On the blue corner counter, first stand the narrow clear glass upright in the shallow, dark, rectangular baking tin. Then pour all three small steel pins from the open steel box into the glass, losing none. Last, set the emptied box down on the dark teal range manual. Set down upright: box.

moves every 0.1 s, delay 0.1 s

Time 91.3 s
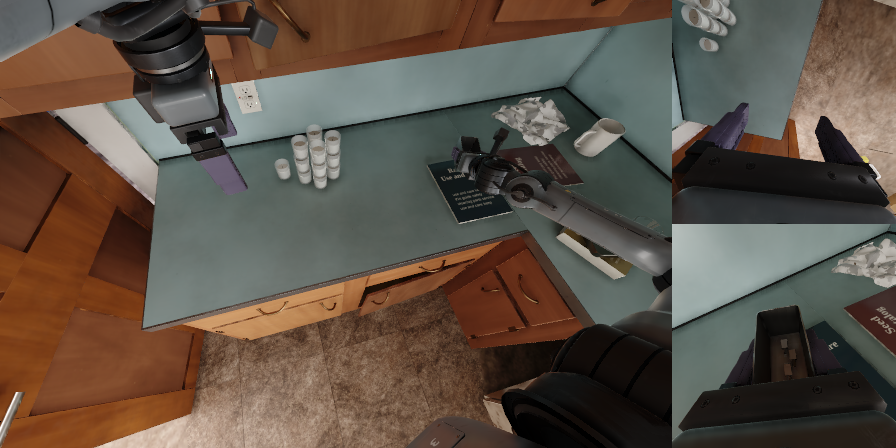C561 R604646395516549586598500482059e641593275 L462567313502600504530503405094e454505231

R544493486500519500500
R543493486500519500500
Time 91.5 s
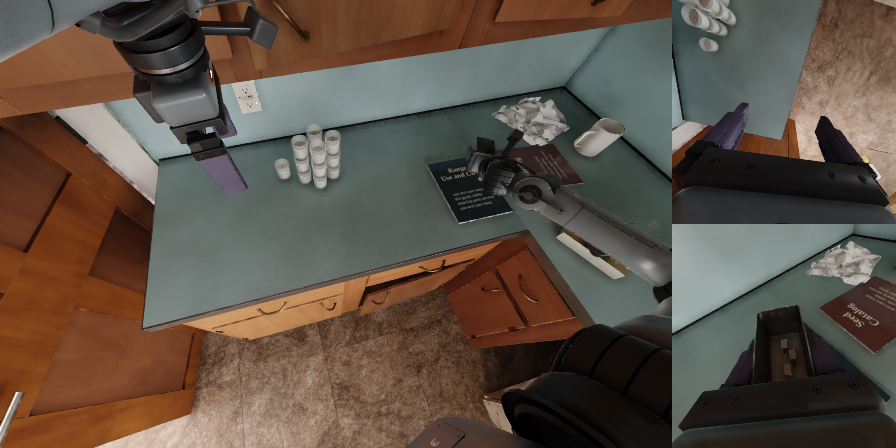C561 R614645392528549583595500468059e642596271 L462567313502600504530503405094e454505231

R543493486500519500500
R543492485500519500500
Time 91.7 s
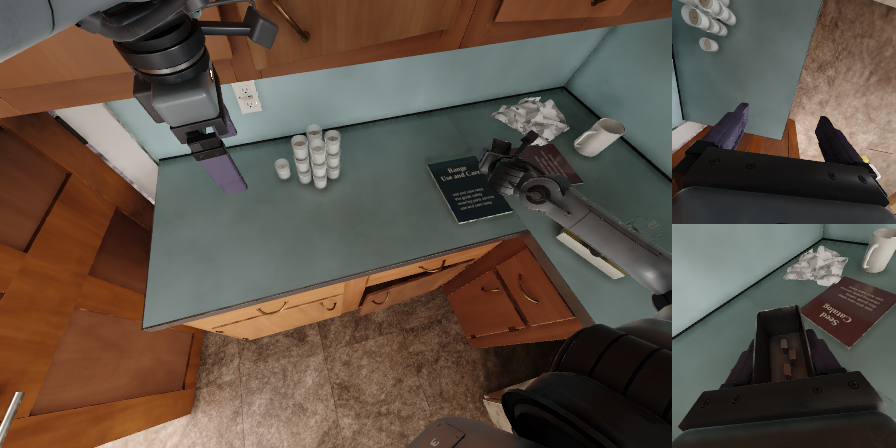C561 R624643389540549578589500455059e642599268 L462567313502600504530503405094e454505231

R543493485500519500500
R543494485500519499500
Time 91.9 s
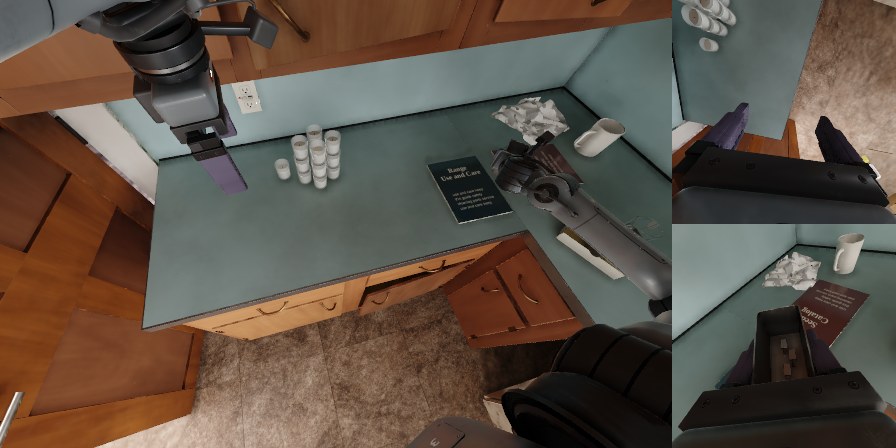C561 R633641385550549571581500442059e642602265 L462567313502600504530503405094e454505231

R543493485500519499500
R542493484500518500500
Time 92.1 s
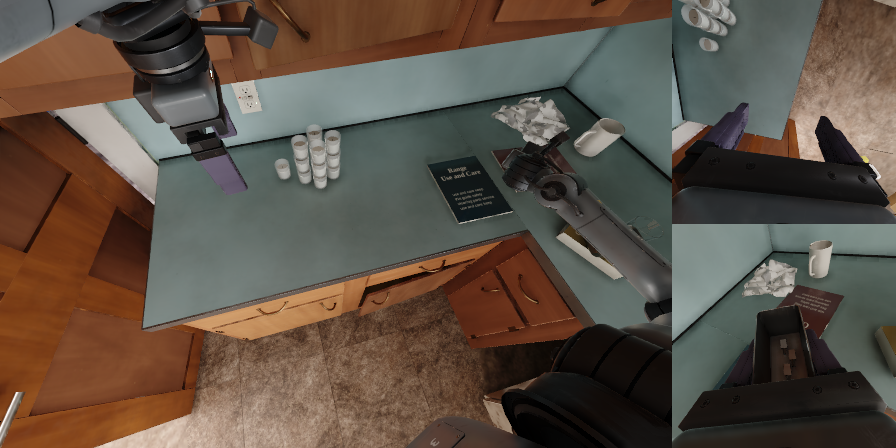C561 R643640382561549563572500431059e641604263 L462567313502600504530503405094e454505231

R542493483500518500500
R542493483500519500500
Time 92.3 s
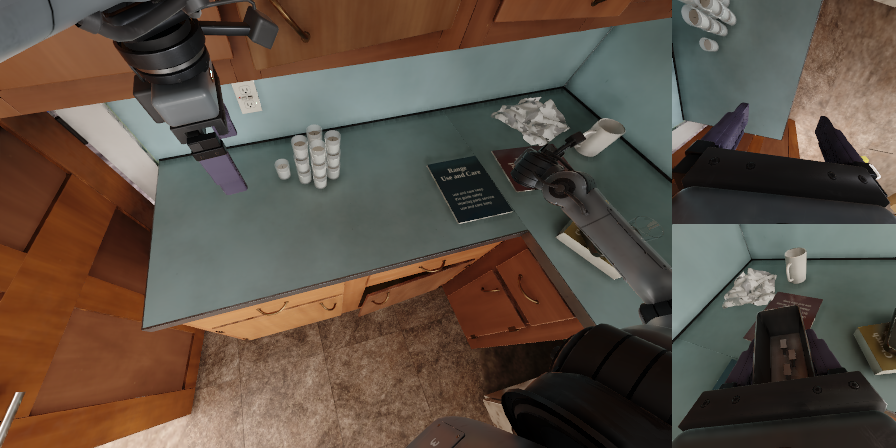C561 R653639378569549554562500421059e640606262 L462567313502600504530503405094e454505231

R541492484500519500500
R541493484500519499500
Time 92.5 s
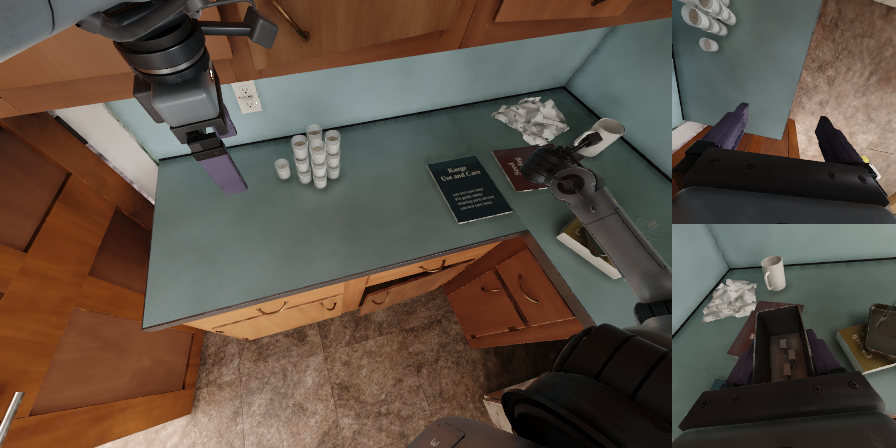C561 R662637374576549543549500413059e640608262 L462567313502600504530503405094e454505231

R541494483500519499500
R541494483500519500500
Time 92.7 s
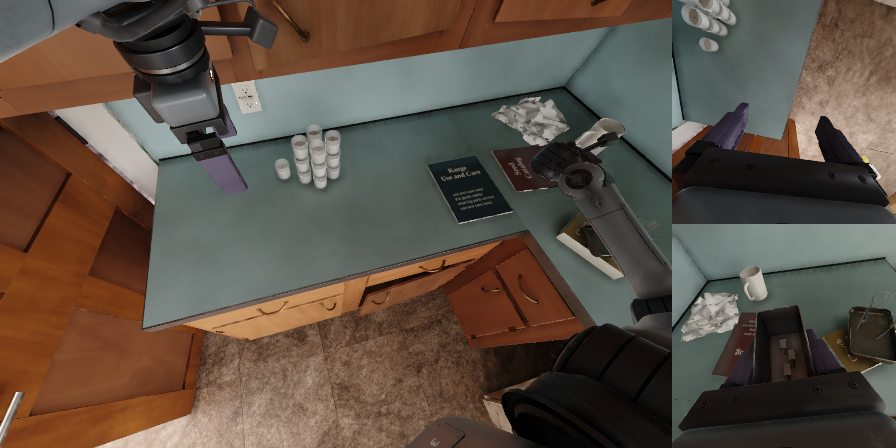C561 R671636370582549531536500407059e639608263 L462567313502600504530503405094e454505231

R540496482500518500500
R540498483500518499500
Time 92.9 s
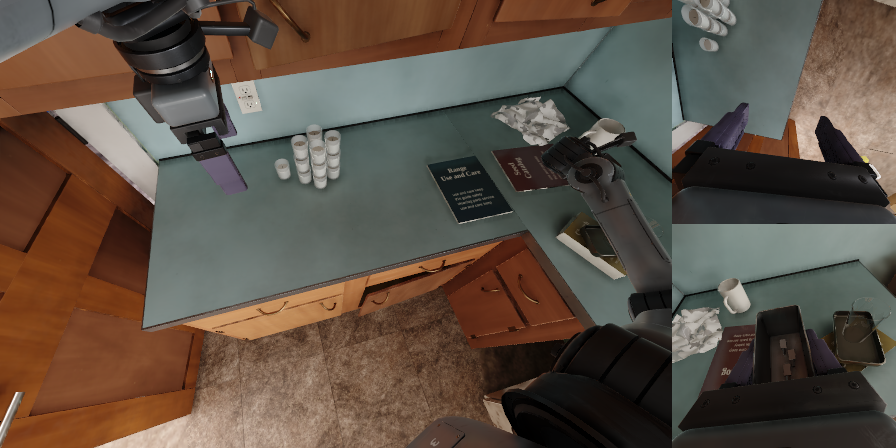C561 R680635366585549519522500402059e638608265 L462567313502600504530503405094e454505231

R540499483500519499500
R539500483501519500500
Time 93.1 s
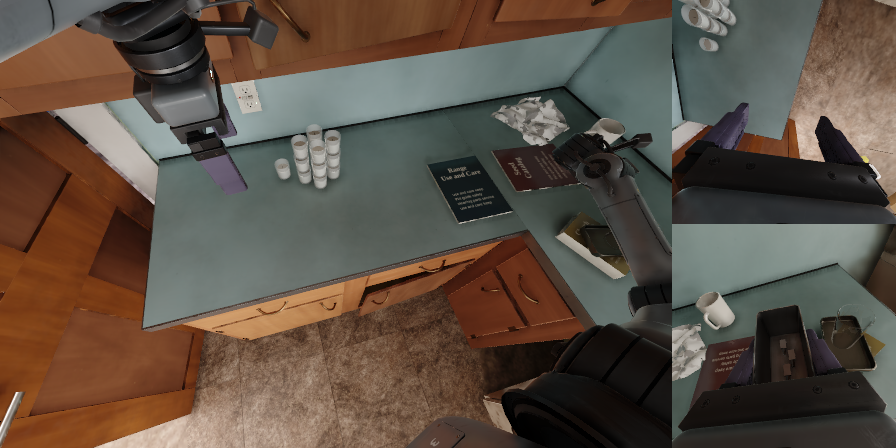C561 R690635362587549507508499400059e638607268 L462567313502600504530503405094e454505231

R537502483500518500500
R533502485500516500500
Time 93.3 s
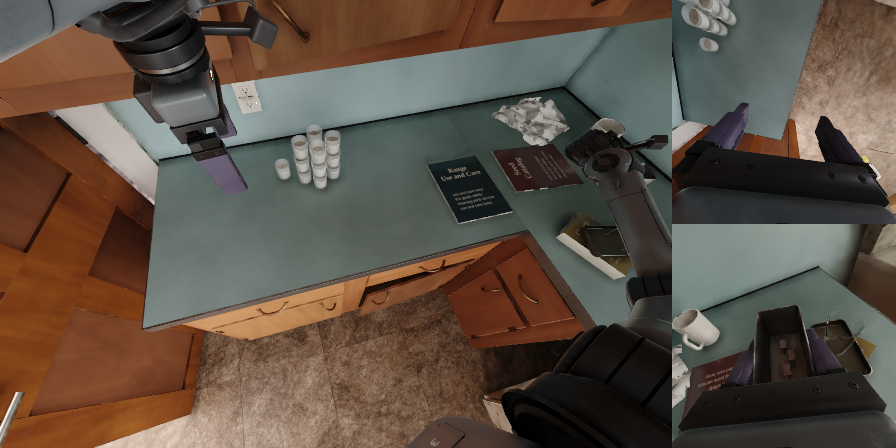C561 R698635358587549494493500400059e638605271 L462567313502600504530503405094e454505231

R525501490500512500500
R517501493500508499500
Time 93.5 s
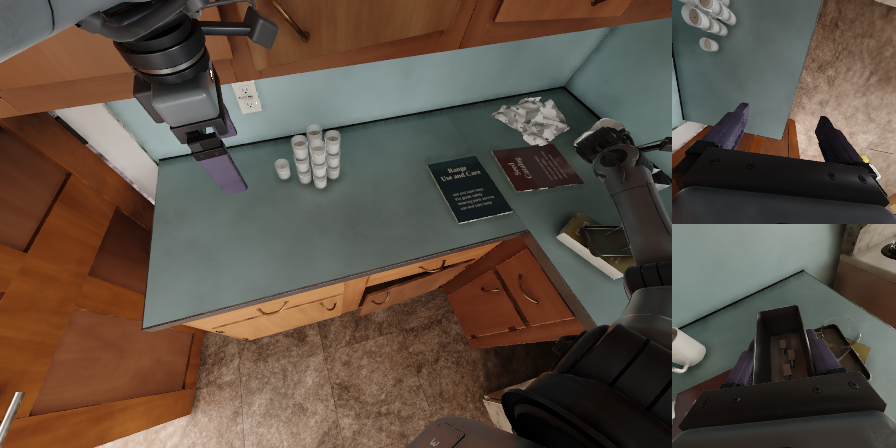C561 R705636355586549484481500402059e637603275 L462567313502600504530503405094e454505231

R508500497
hold
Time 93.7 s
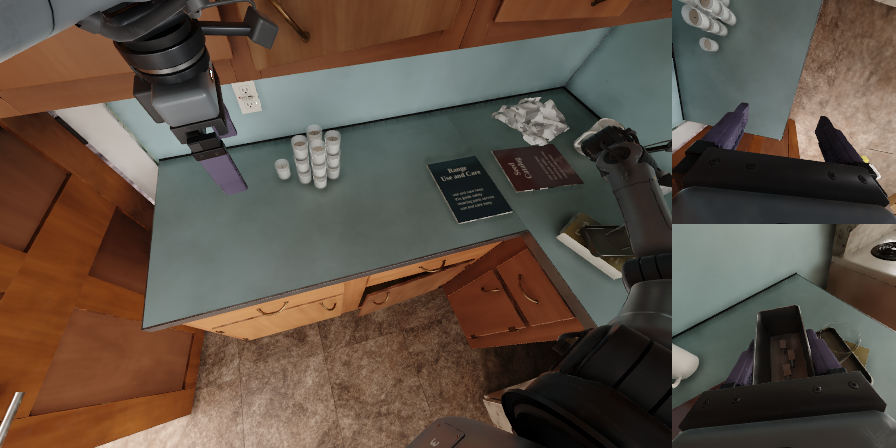C561 R708636353585548479476500403059e636602278 L462567313502600504530503405094e454505231

R500500500
R500500500
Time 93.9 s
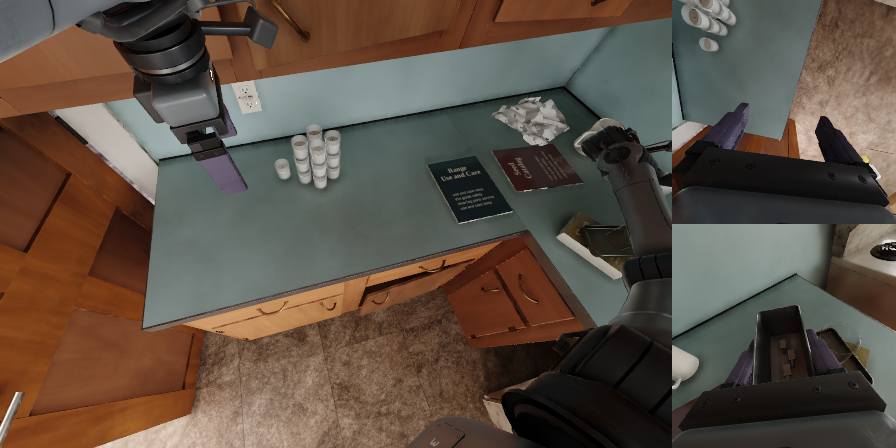C561 R708636354585548480477500403059e636602278 L462567313502600504530503405094e454505231

R500500501501500500500
R501498502504502500500
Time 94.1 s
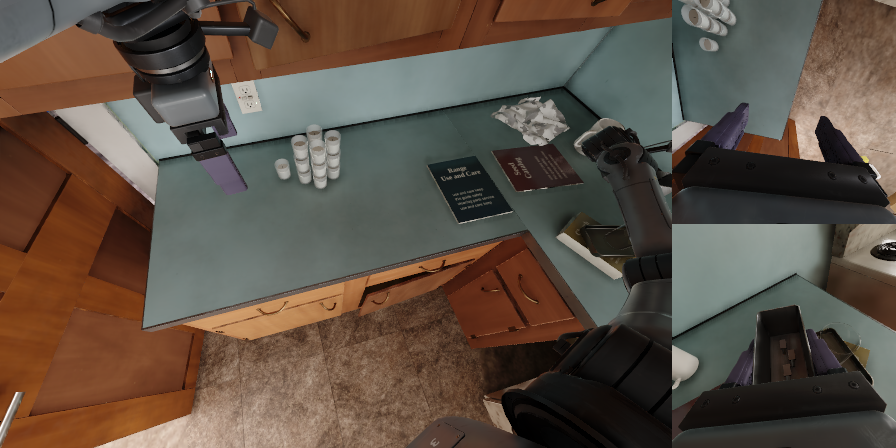C561 R708636353585548480477500403059e636602278 L462567313502600504530503405094e454505231

R501497503508505500500
R502496504513507500500
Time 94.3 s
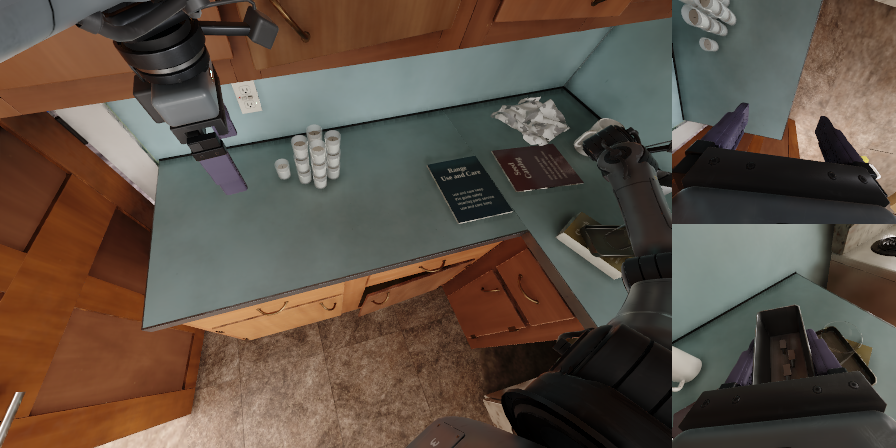C561 R709636354585549480474504403059e636602279 L462567313502600504530503405094e455505231

R502495503517510500500
R503495501521513500500
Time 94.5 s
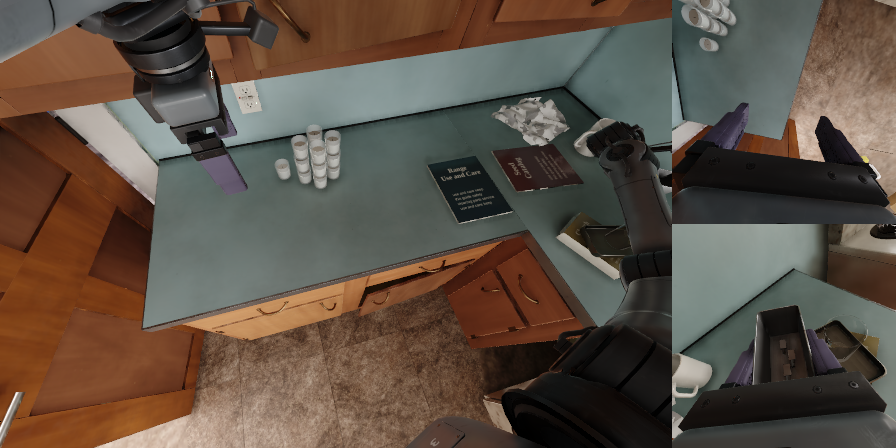C561 R709635355583552480468515406059e636602279 L462567313502600504530503405094e455505231

R503495499524516501500
R504495494527518503500
